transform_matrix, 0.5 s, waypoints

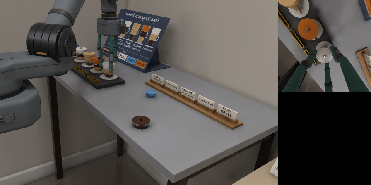R 553 272 82, 0 0 -100, 97 23 0, 55. Base. Camera -19 -727 444, 55 74 -39, 81 -58 5
matrix: -0.232 0.973 0.002 0.553 0.973 0.232 0.001 0.272 0.001 0.002 -1.000 0.082; gripper: 0.055
base: 0.000 0.000 0.000

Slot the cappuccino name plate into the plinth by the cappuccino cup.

matrix: -0.231 0.973 0.003 0.553 0.973 0.231 0.002 0.271 0.001 0.004 -1.000 0.080; gripper: 0.072
